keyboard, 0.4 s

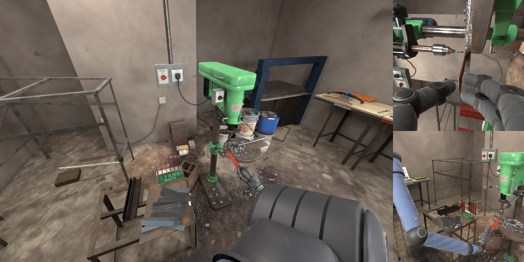R 349 894 847, -55 -17 82, -9 99 15, 9, tips 0 -16 174, 15 15 176, -15 15 176. Base. Head -45 32. Camera 1085, 0 53 85, 100 0 0

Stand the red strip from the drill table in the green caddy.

> a8 r1 w23 x3 thumb 0 -1 2 index 0 0 1 middle 0 0 1
